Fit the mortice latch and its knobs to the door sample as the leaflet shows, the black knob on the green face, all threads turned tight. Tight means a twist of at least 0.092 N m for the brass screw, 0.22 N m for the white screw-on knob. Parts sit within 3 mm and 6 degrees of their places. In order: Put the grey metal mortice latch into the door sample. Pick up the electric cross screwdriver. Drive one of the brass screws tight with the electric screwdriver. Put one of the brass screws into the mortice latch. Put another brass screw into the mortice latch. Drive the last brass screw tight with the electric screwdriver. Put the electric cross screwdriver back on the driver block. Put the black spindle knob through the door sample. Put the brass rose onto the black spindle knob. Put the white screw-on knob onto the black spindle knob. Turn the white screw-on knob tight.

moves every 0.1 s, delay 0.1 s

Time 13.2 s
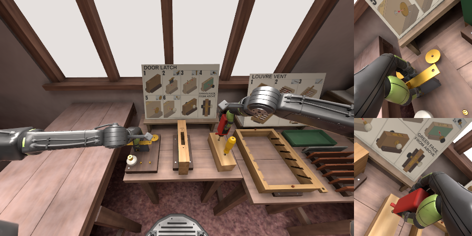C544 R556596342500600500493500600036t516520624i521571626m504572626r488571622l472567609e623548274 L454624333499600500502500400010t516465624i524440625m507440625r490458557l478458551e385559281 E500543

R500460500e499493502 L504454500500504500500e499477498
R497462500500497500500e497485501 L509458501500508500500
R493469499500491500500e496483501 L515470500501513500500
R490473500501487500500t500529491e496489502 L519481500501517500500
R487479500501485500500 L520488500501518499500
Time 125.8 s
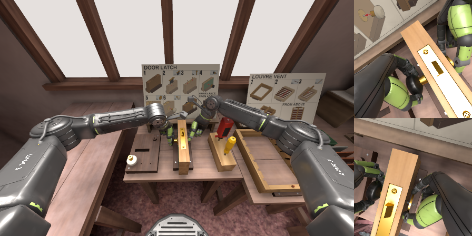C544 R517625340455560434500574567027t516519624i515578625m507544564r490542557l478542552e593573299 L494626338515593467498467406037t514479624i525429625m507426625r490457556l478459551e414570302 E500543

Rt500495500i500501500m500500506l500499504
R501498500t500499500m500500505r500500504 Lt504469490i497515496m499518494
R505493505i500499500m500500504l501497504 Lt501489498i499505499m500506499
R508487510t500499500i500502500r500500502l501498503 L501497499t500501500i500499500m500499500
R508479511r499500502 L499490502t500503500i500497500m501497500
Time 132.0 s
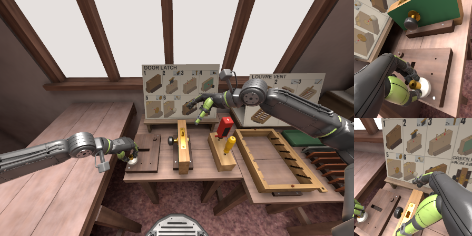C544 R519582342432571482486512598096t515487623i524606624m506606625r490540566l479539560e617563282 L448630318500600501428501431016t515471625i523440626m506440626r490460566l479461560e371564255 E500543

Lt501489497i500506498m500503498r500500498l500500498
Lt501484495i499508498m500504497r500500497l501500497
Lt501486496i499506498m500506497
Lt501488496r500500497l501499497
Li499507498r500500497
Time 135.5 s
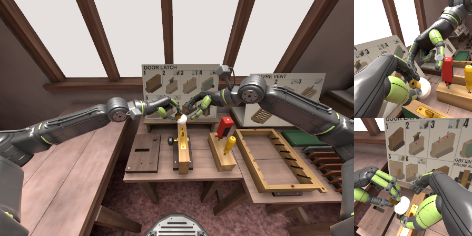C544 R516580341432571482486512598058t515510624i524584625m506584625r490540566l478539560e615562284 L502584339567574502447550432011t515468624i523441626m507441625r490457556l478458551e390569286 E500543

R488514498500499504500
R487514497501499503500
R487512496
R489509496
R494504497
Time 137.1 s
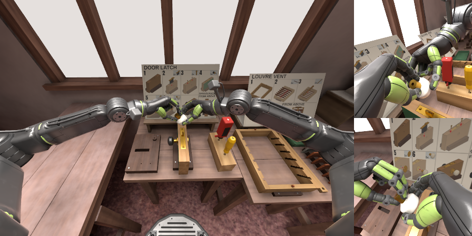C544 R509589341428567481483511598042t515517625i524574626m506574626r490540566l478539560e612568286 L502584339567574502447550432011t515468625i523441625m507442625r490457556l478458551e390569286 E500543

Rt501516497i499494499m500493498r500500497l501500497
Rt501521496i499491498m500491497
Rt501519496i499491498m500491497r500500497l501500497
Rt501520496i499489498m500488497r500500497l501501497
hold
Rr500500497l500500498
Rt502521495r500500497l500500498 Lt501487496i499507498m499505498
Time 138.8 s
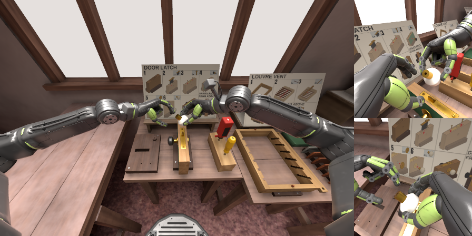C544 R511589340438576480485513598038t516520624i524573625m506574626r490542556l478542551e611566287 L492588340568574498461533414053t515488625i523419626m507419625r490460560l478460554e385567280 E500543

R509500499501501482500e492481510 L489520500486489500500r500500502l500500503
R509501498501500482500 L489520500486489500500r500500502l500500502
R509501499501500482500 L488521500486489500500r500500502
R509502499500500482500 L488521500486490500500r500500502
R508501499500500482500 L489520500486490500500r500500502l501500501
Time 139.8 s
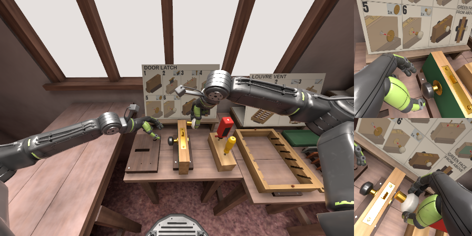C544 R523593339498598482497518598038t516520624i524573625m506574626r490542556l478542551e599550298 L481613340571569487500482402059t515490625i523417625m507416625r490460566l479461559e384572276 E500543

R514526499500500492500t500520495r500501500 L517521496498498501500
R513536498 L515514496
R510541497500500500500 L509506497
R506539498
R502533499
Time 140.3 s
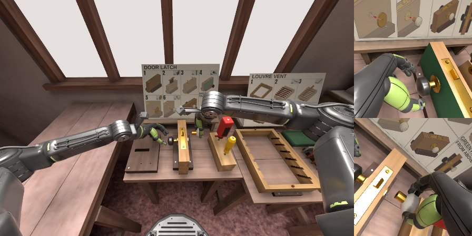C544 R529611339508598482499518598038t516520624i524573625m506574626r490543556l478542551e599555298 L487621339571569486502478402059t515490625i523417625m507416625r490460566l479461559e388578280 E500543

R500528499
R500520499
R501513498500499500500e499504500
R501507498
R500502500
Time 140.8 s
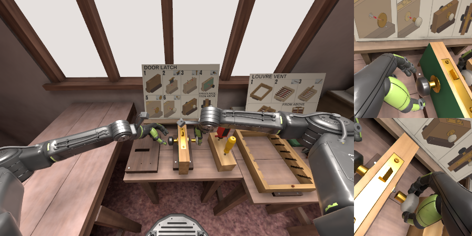C544 R530624339508598482499519598038t516520624i524573625m506574626r490543556l478542551e599562298 L487621339571569486502479402059t515490625i523417625m507416625r490460566l479461559e388578280 E500543

hold
hold
hold
L507504499
L514509498500500499500
L515511497
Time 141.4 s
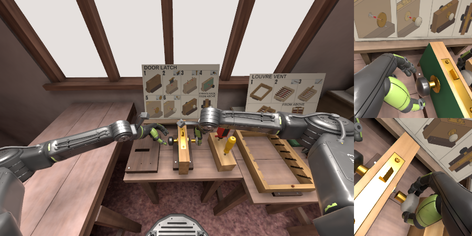C544 R530624339508598482499518598038t516520624i524573625m506574626r490543556l478542551e599562298 L488622339571569486502479402059t515490625i523417625m507416625r490460566l479461559e389579280 E500543

L512510497
L507505498
hold
hold
Lt500496500i500505500m500505500
hold
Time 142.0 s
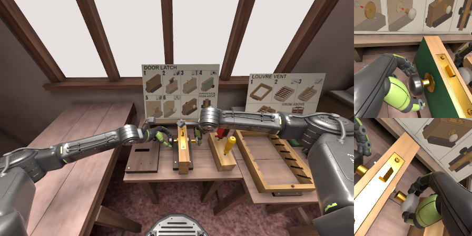C544 R530624339508598482499518598038t516520624i524573625m506574626r490543556l478542551e599562298 L493627338571569486502478402059t515490625i523417625m507416625r490460566l479461559e392583282 E500543

Lt500495500m500505500
Lt500496500i500505500m500505500
Lt500496500i500505500m500505500
Lt500496500i500505500m500505500
Lt500496500i500501500m500505500
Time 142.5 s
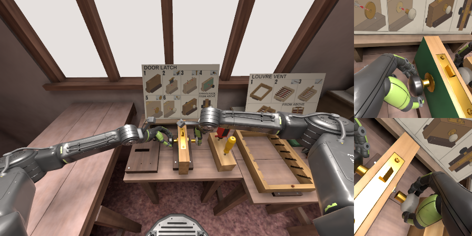C544 R530624339508598482499518598038t516520624i524573625m506574626r490543556l478542551e599562298 L493627338571569486502478402045t515485625i523424626m507424625r490460566l479461559e392583282 E500543

Lt500500499m500501500
Lt501489498i500506499m500505498r500500499l500500499
Lt502479496i499512498m499510497r500500497l500500497
Lt502471493i499515497m499514496
L502499499m499513496r500500497
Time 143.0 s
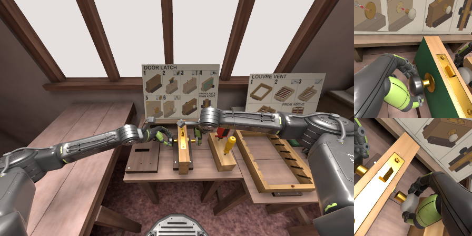C544 R530624339508598482499518598038t516520624i524573625m506574626r490543556l478542551e599562298 L493627338571569486502478402041t515482624i524426625m506427625r490460565l479460558e392583282 E500543

Lt502471492i498516496m500514495r500500497l501499498
L502499499m500515495l501499498
Lr500500497l501499498
Lt504471493i498514497r500500497l500500498
hold
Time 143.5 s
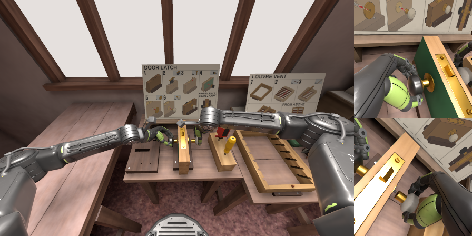C544 R530624339508598482499518598038t516520624i524573625m506574626r490543556l478542551e599562298 L494627338571569486502478402039t514481624i524428625m506427625r490460560l479460555e393583282 E500543

Lr500499498l500500498
L501499499500500500500
hold
Lt505471492r499499499l500499499
R501499499500500501500
R500499500500498503500
R500499502500496505500 Lr500499499
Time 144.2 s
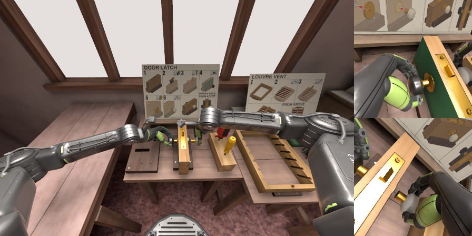C544 R530624339508598482498519598038t516520624i524573625m506574626r490543556l478542551e599562298 L494627338571569486502478402039t514481624i524428625m506427625r490459557l478459552e393583282 E500543

R499499501501497503500
R498499500
R496499499
R497499499
R498498499
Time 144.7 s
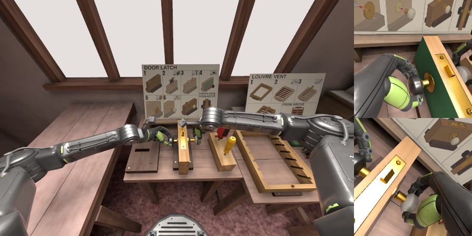C544 R528625340505598483494518598038t516520624i524573625m506574626r490543556l478542551e600563297 L494627338571569486501478402039t514481624i524427625m506427625r490458556l478458551e393583282 E500543

hold
hold
hold
R500499497506500500500
R499499496512500500500
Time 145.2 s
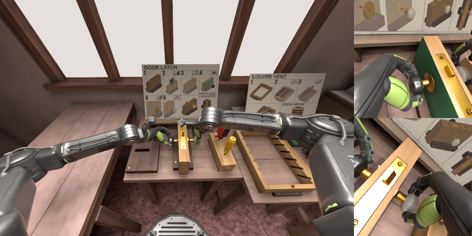C544 R528624340505599484494516598038t516520624i524573625m506574626r490543556l478542551e600563297 L494627338571569486501478402039t514481624i524427625m506427625r490458556l478458551e393583282 E500543

R499499495515500500500
R499499495516499500500
R499499495516499501500
R499500494516500501500e502508497
R499500494517500500500e499508499
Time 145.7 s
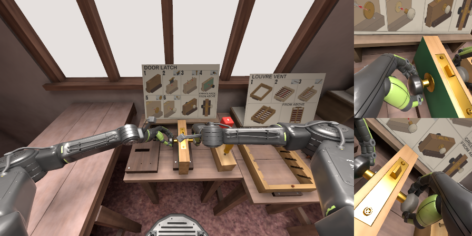C544 R527624339504599513493487599038t516520624i524573625m506574626r490543556l478542551e602567295 L494627338571569486501478402039t514481624i524427625m506427625r490458556l478458551e393583282 E500543

R498500495516500500500
R498500495515500500500
R498500496513500500500 Lt505471492i497515496m500514496r500499499l500500499
R498499497507499500500
R499499499501500500500t499519496m500488496
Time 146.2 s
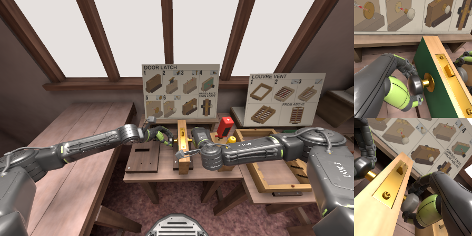C544 R526625339504592540493461592038t515520624i524573625m506574626r490543556l478542551e601573294 L494626338571569486501478402039t514481624i524427625m506427625r490458556l478458551e393583282 E500543

R499498500493500500500
R500498502485500500500
R500498503482500500500 L501500499
R500497503481500500500t502519496m500487495e498482505
R500498502482500500500
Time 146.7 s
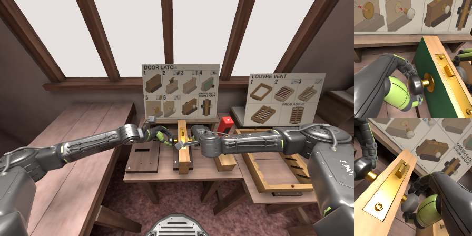C544 R526625339505598520493481598038t514520624i524572625m506574626r490543556l478542551e601570295 L494626338571569486501478402039t514481624i523427625m506427625r490457556l478458551e393583282 E500543

R500498503482500500500
R500498503482500500500
R500499503482500500500
R501499503482500500500
R501500503482500500500
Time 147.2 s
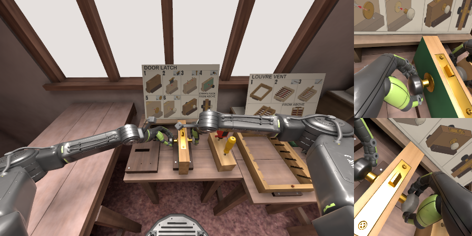C544 R525625340505599485493515599038t514520624i524572625m506574625r490543556l478542551e599564298 L494627338571569485501478402039t514481624i523427625m506427625r490457556l478458551e393583282 E500543

R501500503482500500500
R501500503482500500500
R501501503482501500500
R501502503482501500500
R501502503483500500500
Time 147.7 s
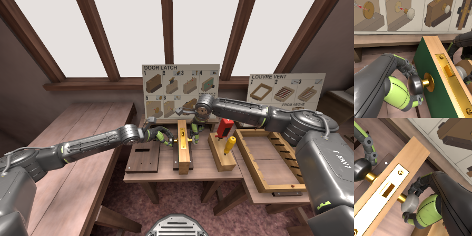C544 R525625341504587451494549587038t515520624i524572625m506574625r490543556l478542551e592563302 L494627338571569486501478402039t515481624i523427625m506427625r490457556l478458551e393583282 E500543

R501502503483500499500e477501510
R501502503483500499500t503520496i498491498m500488497
R502502503484500500500
R503501501490501500500
R505499500
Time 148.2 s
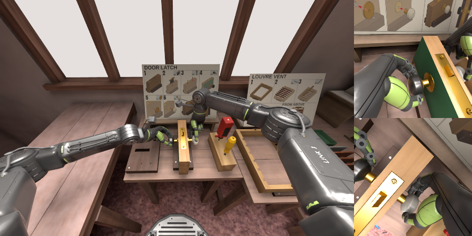C544 R526625341504567426493574567038t515519625i524571625m506573625r490543556l478542551e581565306 L494626338571569485501478402039t515481624i523427625m506427625r490457556l478458551e393583282 E500543

R505499500500500500500
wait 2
R503500499
R502500499t501516497i499493499m500492498
Rt500505499i499498499m500497499
R502499500t500499500i500501500m500501500
Rt500497500i500503500m500503500
Rt500495500i500505500m500505500
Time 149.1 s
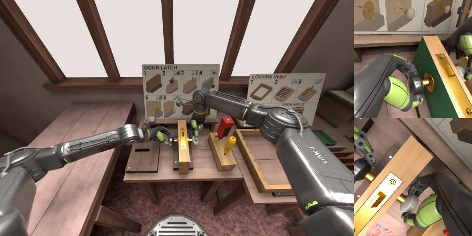C544 R526625341504566425493575566040t516518625i524572625m506574625r490543556l478542551e580566306 L494627338571569485501478402039t515481624i523427625m506427625r490457556l478458551e393583282 E500543

Rt500492500i499511500m500509500r500498503l500498504
Rt499494500i499510500m500507500r500498506l500499503
Rt499497500i499505500m500504500r500499505l501498506
Rt499500500r500500503
Rt500501500r500500502l500500503
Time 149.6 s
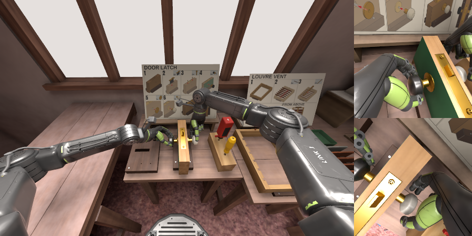C544 R526625342504567426493575566058t515510625i524584625m506583625r490541561l478540554e580566307 L494627338571569486501478402039t515481624i523427625m506427625r490457556l478458551e393583282 E500543

R500499498501500500500r500500502l500500502
R500496497507501499500r500500502l500500502
R501493497513501499500r500500502
R501491496515501499500r500500502
R500491496516501499500
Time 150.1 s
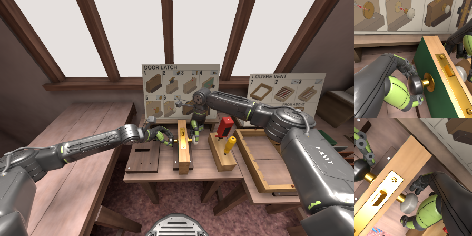C544 R526624341504574433495567574056t515511625i523583625m506583625r490541564l478540559e584564305 L494627338571569485501478402039t515481624i523427625m506427625r490457556l478458551e393583282 E500543

R500491496517501500500r500499501l501499501
R500491496517501500500r500499501e515490494
R500491495517501499500
R500492495517501499500
R500492495516502499500
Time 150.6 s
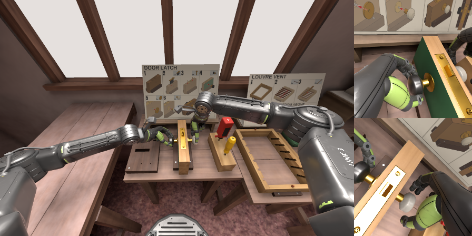C544 R525621341505592460498540592056t515511625i523583625m506583625r490540566l479539560e593559302 L494627338571569486501478402039t515481624i523427625m506427625r490457556l478458551e393583282 E500543

R500492495516502499500
R500493496515501499500
R500495495513500499500
R500499487508500500500
R501505480e502501498
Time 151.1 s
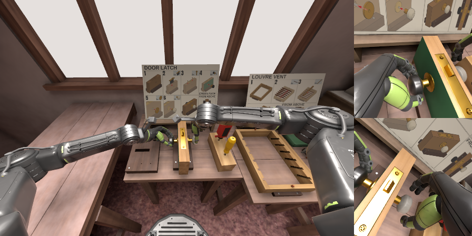C544 R525618340506599489500511599056t515511625i523583625m506583625r490540566l479539560e597558300 L494627338571569486501478402039t515481624i523427625m506427625r490457556l478458551e393583282 E500543

R502512489
R502517501
R502525501m500498500
R502529498i500498500m500497500
R502521508
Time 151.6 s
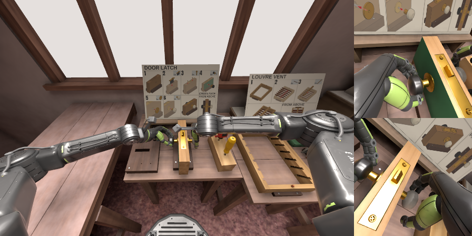C544 R525624337506600492500508600059t515511625i524585625m506586625r490540566l479539560e598562299 L494627339571568485501478402039t515481624i524427625m506427625r490457556l478458551e393583282 E500543

R501508521i500497500m500495500
R500490518i500499500m500499500e495492504
R499477508
R499474506m500501500
R500478506t500505500i500501500m500501500 Lt503472492i498516496m501515495
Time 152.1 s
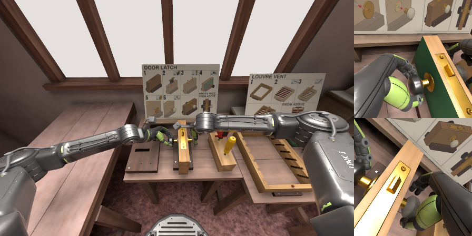C544 R526627343506599491500509600058t515508625i524582625m506581625r490540566l479539560e596561300 L494627338571569485501478402039t515481624i523427625m506427625r490457556l478458551e393583282 E500543

R500485486t501506500
R500492465t500506499
R501503474t500501500
R502515495e499505500
R502525500t500498500
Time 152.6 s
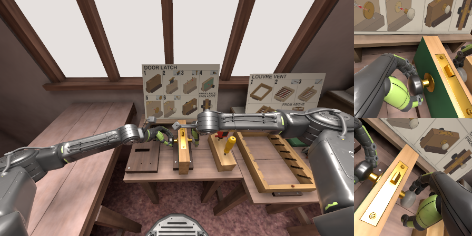C544 R525620336506600492500508600055t515513624i524582625m506584625r490540566l479539560e598559299 L494626339571569486501478402038t514481624i524428625m507427625r490457556l478458551e393583283 E500543

R502528499i500499500m500497500
R502521509m500495500
R501507522i499497500
R500490518i500499500m500499500 Lt505471492m500514496
R500477507m500501500
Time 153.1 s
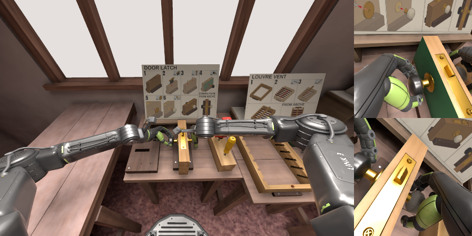C544 R526630340506599491500509600056t515511624i524583625m506582625r490540566l479539560e596564300 L494627338571569486501478402038t514481624i524428625m507427625r490457556l478458551e393583282 E500543

R499474506
R500478506t500505500e499486502
R500485486t501506500
R500492465t501505500
R501503475t500501500
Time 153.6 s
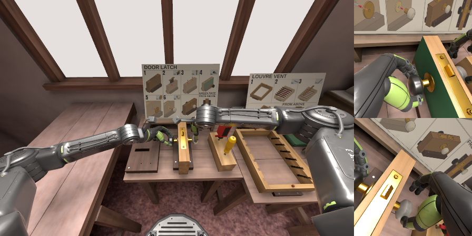C544 R525619342506599491500509600056t515511624i524582625m506582625r490540566l479539560e596558300 L494626338571569486501478402038t515481624i524428625m507427625r490457556l478458551e393583282 E500543

R502514495t500499500
R502524500
R502529499m500497500e497514500
R502522509e495507502
R501508521i499498500m500495500
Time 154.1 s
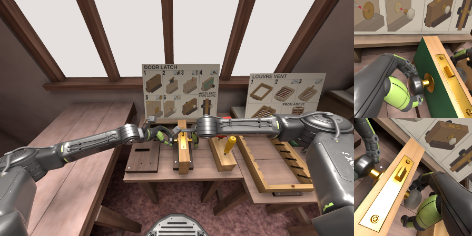C544 R525627337506599492500508600057t515512624i525583625m506585625r490540566l479539560e597563299 L494626338571569485501478402038t515481624i524428625m507427625r490457556l478458551e393583282 E500543

R500490517i499500500m500499500
R500477507
R499474507m500501500
R500478506t500505500
R500485486t501506500
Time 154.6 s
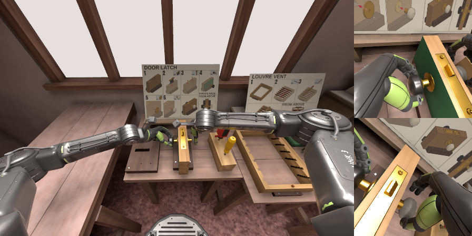C544 R525623344506599491500509600060t515507624i523582625m506582625r490540566l479539560e596560300 L494627338571569486501478402038t515481624i524428625m507427625r490457556l478458551e393583282 E500543

R500492465e507496496
R501504475t500501500e503500498
R502515496t500499500
R502524500
R502528498i500499500
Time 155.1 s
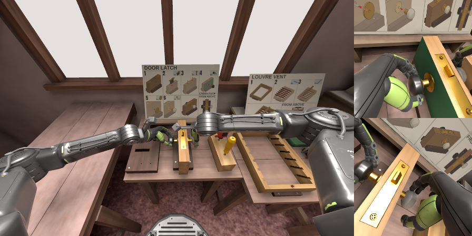C544 R525622337505600492500508600056t515512624i523583625m506584625r490540566l479539560e597559300 L494627339571569486501478402038t515481624i524428625m507427625r490457556l478458551e393583283 E500543

R502522509i500498500m500496500
R502508521i500497500 Lt506471493
R500490518i500499500
R499477507m500501500
R499474506m500501500e499485502
